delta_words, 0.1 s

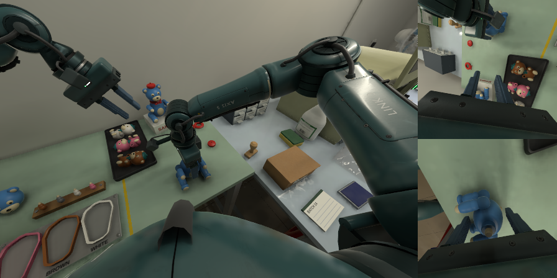R -67 402 274, 1 100 2, -49 -1 87, 78. L -225 222 338, 43 88 20, -80 48 -36, 33. Base. Camera 451, 0 71 71, 100 0 0

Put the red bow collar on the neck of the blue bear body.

R left 1 up 37 L left 32 down 1 away 37 B500500500
